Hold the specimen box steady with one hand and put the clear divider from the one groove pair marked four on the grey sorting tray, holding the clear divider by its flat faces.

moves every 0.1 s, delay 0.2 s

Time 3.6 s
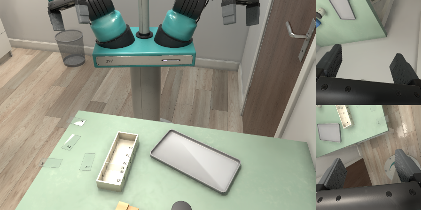C540 R433587447518585451412536531094 L559582441508585448580526554094

hold
R504503496500500501500 L494503494502499501500
R509507491499499502500 L483507486504497503500
R515512485499499503500 L473512477506495505500
R518514482498499504500 L468514472507494507500
R521516478498499505500 L465516469508493507500
R521518478498499506500 L464515469508493507500
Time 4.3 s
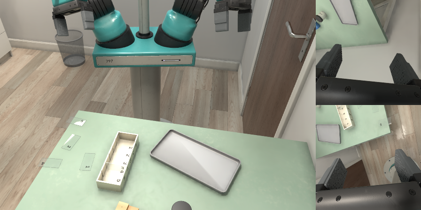C540 R439592441514585449410533530094 L549586432505589455574527561094

R521518477498499506500 L464516469508493507500
R521518478497499505500 L464516470508494507492
R522519478497498505500 L464517470508494507500
R521518478498498505500 L464516470508493507482
R521519477498499505500 L464517469508493508500
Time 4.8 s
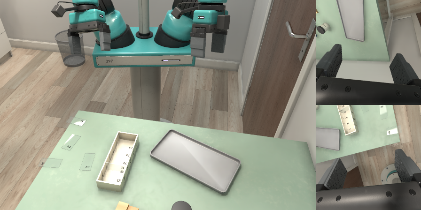C540 R450600430507584446407525527094 L531594416498595468563525573094

R520519478498499505500 L465517471507494507472
R520520478498499505500 L464518470508494507500
R520520478497498505500 L464518470508493507479
R520520478497498505500 L465518470508493507500
R519521479498499505496 L464519471508493507487
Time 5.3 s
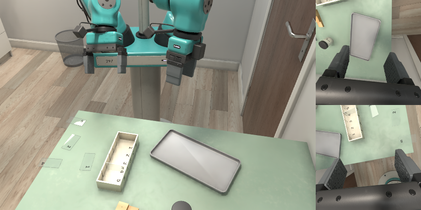C540 R463612417499582443404515523094 L510605398487598484548520585059

R517522480498499505500 L465519472508493507500
R517524479498499506496 L465521471508493508489
R516523480498499505500 L466522472507494508500
R514524482498499505500 L466523472507494507489
R510523485498499505500 L466525474508493507500
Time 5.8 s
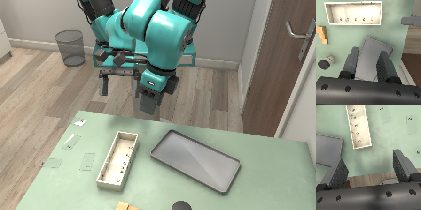C540 R472623406493579440402507521088 L492615383476597495535513593036

R509522487498499504500 L467527475508493507494
R505520490498499503500 L470528478507494507500
R502518493 L474529481507494507500
R501511495 L481528487505495505500
L487526492
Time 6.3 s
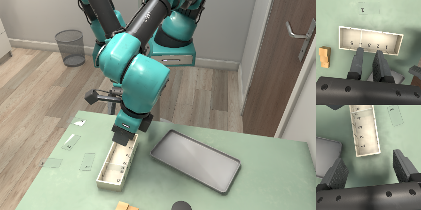C540 R476636399488577437402500519088 L473631369463592507521502598022

L493517496501499501500
L498507499
hold
L500500500
hold
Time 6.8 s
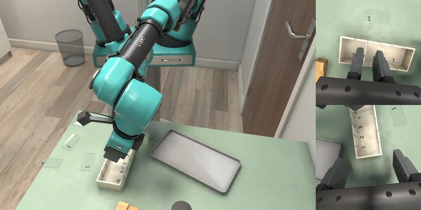C540 R476637398488577437402500519088 L470638367460591508519499598022

R499507496 L500505500
R499516490 L501512499
R498523486 L501518499
R497523485 L501519499
R497521487 L500517500
R498517490500500500460 L500514500500500500494
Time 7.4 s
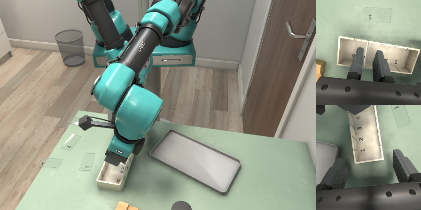C540 R476645394488577437402500519088 L470644367460591508519499598022

R499510494500500500460 L500511500
R499504498500500500460 L500508500
R500500500500500500460 L500504500
R500500500500500500460
R500500500500500500490
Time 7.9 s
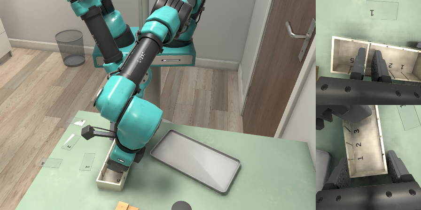C540 R475651390488577437402500519064 L470650367460591508519499598016

R500500500500500500490 L500500500500500500484
R500500500500500500490
hold
hold
hold
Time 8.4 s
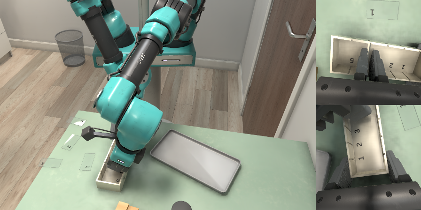C540 R475651390488577437402500519064 L470651366460591508519500598002

hold
L500495501
L500490501
L500485501
L500483501
L500480501
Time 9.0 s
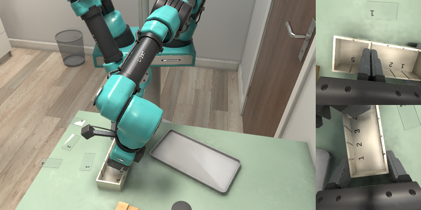C540 R475651390488577437402500519064 L470648366460591508519500598001

L500481501
L500487500
hold
hold
hold
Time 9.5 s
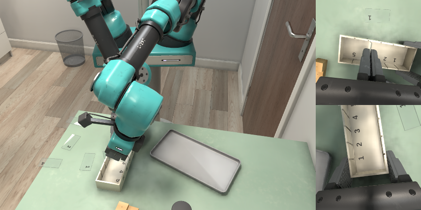C540 R475651390488577437402500519064 L470639367460591508519500598001

L514498502497496500500
L529495504494493500500
L541493506491491500500
L546495508490490500500
L550496508490489500500
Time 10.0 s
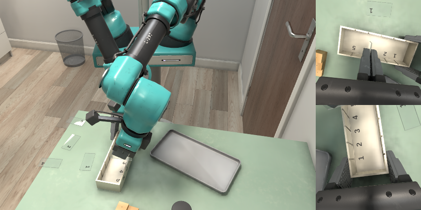C540 R475651390488577437402500519064 L478638368460592500512505599001

L552498508490489500500
L550502508490489500500
L548505508490489499500
L547510507490490499500
L543515506491490500500
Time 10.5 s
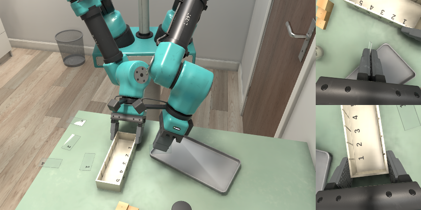C540 R475651390488577437402500519064 L505638372463589474492525597001

L533520505493492500500
L523521504495495500500
L513519502
L506515501
L501509501
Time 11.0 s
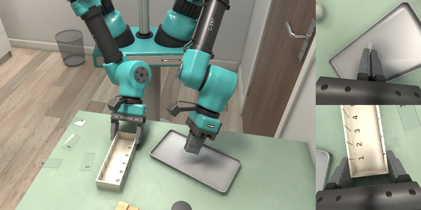C540 R475651390488577437402500519064 L523646375468585458479537591001

L500503500
hold
hold
R500500500500500500514 L500500500500500500512
hold
hold
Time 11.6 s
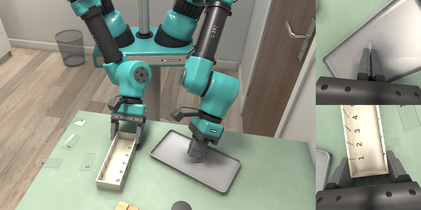C540 R475651390488577437402500519064 L524650376468585458479537590001

hold
R500499500499500500504 L500500501500500500504
R501496503 L499498505
R501491507500500500504 L498496509500500500511
R502484512 L497492512
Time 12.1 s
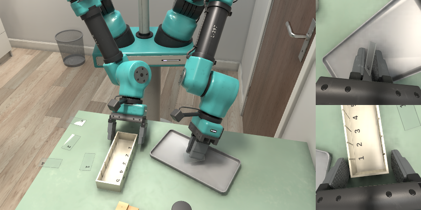C540 R475651390488577437402500519082 L524650376468585458479537590017

R503478515500500500504 L497486514500500500518
R504473517 L497476514
R505471518500500500504 L497469514500500500523
R504472517 L497463514
R503477514 L497464511
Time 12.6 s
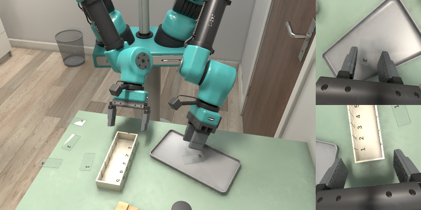C540 R476641397488576437402500519090 L523644382468585457478537590044

R501486509 L498476507
hold
R500500500
hold
hold
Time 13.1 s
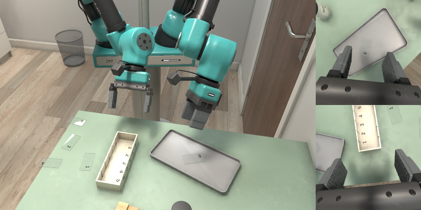C540 R477631403488576437402500519094 L522630387468585457479537590060

hold
hold
hold
hold
hold
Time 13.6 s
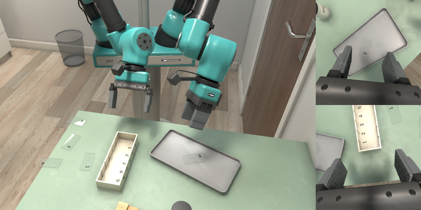C540 R478631403488576437402500519094 L522630387468585457479537590060

hold
hold
hold
hold
hold
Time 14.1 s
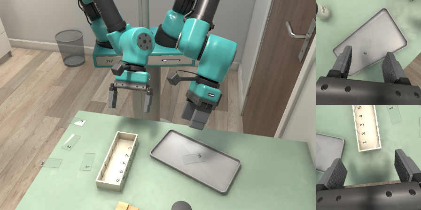C540 R478631403488576437402500519094 L522630387468585457479537590060

done
